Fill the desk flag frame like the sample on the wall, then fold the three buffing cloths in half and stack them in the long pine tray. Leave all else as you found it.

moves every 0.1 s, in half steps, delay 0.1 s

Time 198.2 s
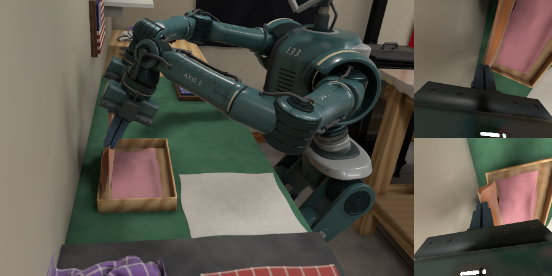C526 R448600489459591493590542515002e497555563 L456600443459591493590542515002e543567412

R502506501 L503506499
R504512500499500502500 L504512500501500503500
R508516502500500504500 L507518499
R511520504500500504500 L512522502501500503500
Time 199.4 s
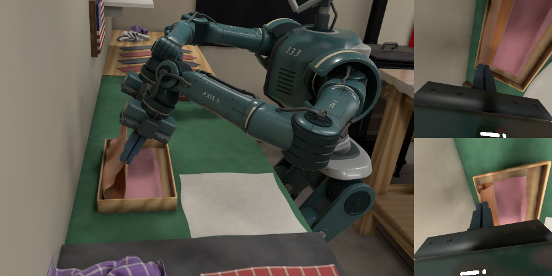C526 R457610490454588492587547515002e495558568 L465610445455589493588546515002e551572407

R520518505500500504500 L521518503500500504500
R521518503 L520520505498500503500e518502492
R521518503498500503500 L519518504498500503500e518500492
R520518505500502504500 L520518505e518502492
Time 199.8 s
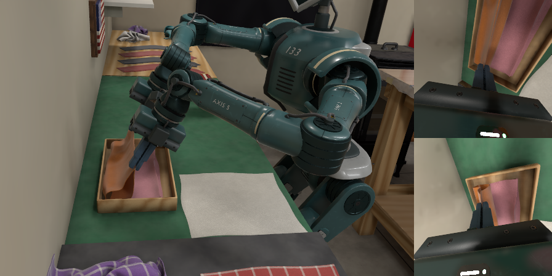C526 R462614491452587492586548515002e494559570 L470613446452587492586549514002e556573405

R520520505 L521520503501500503500e517508494
R519518504501500503500 L521520503e517504494
R519518504 L521520503500500504500
R520520502498500503500 L519518504
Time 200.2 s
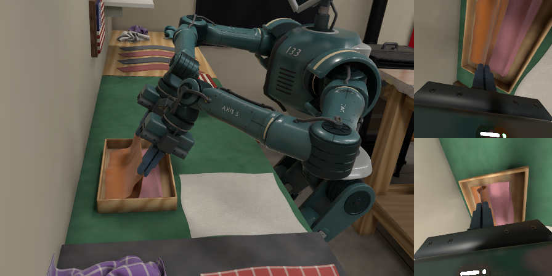C526 R466618492450586492585550514002e494560571 L474618446450586492585550515002e560574404

R520520502500500504500 L519520504499500502500
R520520505 L519520504499500502500
R520520505501500503500 L521520503
R519520504498500503500 L521520503500500504500
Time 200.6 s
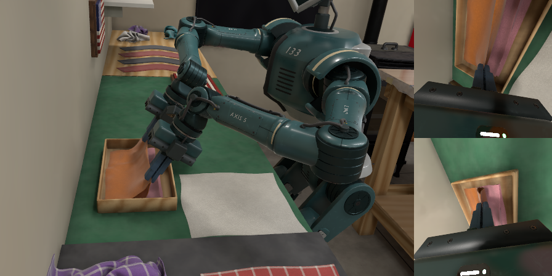C526 R470622493449585491584552514002e494562571 L478622447449585492584552514002e563575403

R520518502498500503500 L521520503
R517516503 L519518504
R515516502501500503500 L514514503499500502500
R511512501 L511512501
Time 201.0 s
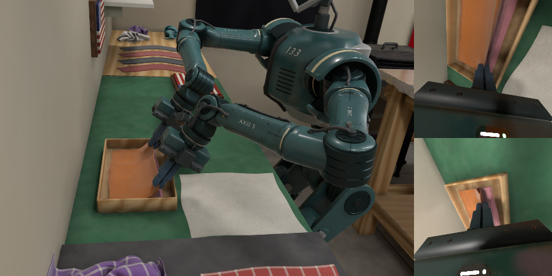C526 R474626493447584491583554514002e493563571 L482625448447584491583554514002e567576402

R509506500 L506508501
hold
L500500500
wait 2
R494496499500500500516 L496496500500500500516
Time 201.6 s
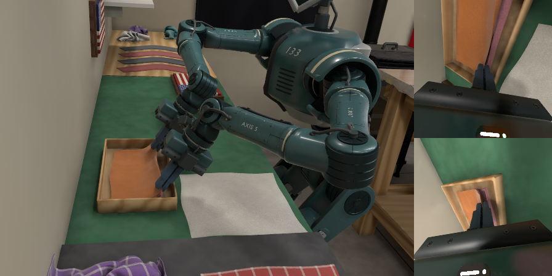C526 R476627493446584491583554514002e494564571 L484627448447584491583554514002e568576401

R489494499 L489492499
R491494500
hold
R502496501 L503496499
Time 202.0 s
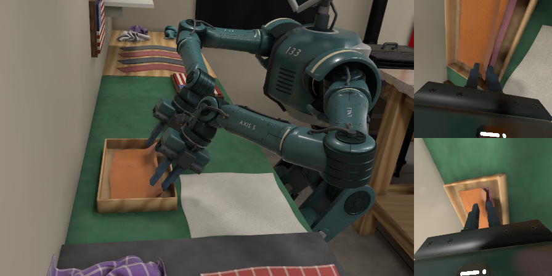C526 R474626493446584491583554514018e494563571 L482626448447584491583554514018e567576402

R506492501 L506490501
R511484501 L511484501
R512476502 L512478502
R514470503 L515470502
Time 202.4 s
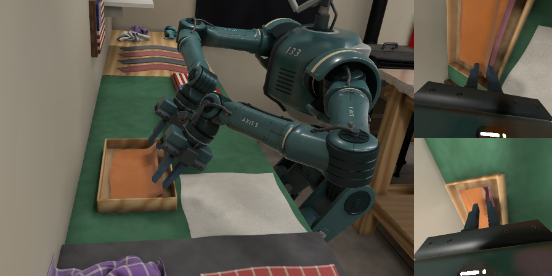C526 R476624494446584491583554514018e494562571 L484623448446584491583554514018e568576401

R517464503 L515464502
R515462502 L515462502
R512464502 L512464502
R511472501 L510470503
